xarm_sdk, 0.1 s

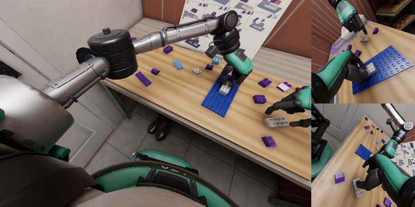R 353 -307 94, 1 0 -100, 38 93 0, 32, tips 15 14 124, 15 79 125, 6 43 74, -10 40 66, -21 39 60. L 491 -181 56, -2 -9 -100, 37 92 -9, 0, tips 15 -35 124, 16 -55 124, 7 -44 72, -10 -40 64, -21 -39 57. Base. Camera 137 21 421, 46 16 -87, 25 -97 -4
right.set_servo_cartesian([353.4, -306.8, 93.7, 180.0, 0.6, 157.8])
right.set_gripper_position(284)
right.move_thumb(14.8, 14.0, 124.4)
right.move_index(14.8, 78.8, 125.5)
right.move_middle(6.3, 43.3, 74.2)
right.move_ring(-10.0, 40.0, 66.4)
right.move_little(-21.0, 38.9, 59.8)
left.set_servo_cartesian([491.3, -180.9, 56.2, -174.6, 0.9, 158.1])
left.set_gripper_position(0)
left.move_thumb(14.9, -34.5, 124.1)
left.move_index(16.4, -55.0, 123.9)
left.move_middle(6.5, -44.0, 71.8)
left.move_ring(-9.9, -40.0, 63.5)
left.move_little(-21.0, -39.0, 57.2)
base.move(0.0, 0.0, 0.0)

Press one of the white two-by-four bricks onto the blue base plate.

right.set_servo_cartesian([355.7, -307.9, 92.9, 180.0, 0.5, 157.8])
right.set_gripper_position(282)
right.move_thumb(14.8, 14.9, 124.4)
right.move_middle(6.3, 43.6, 74.1)
right.move_ring(-10.1, 40.2, 65.5)
right.move_little(-20.6, 38.9, 60.0)
left.set_servo_cartesian([490.6, -180.2, 42.8, -179.5, -0.1, 157.7])
left.move_thumb(16.0, -42.9, 121.7)
left.move_index(16.9, -51.6, 123.2)
left.move_middle(6.5, -44.0, 69.6)
left.move_ring(-9.9, -40.6, 61.9)
left.move_little(-20.8, -39.5, 56.0)
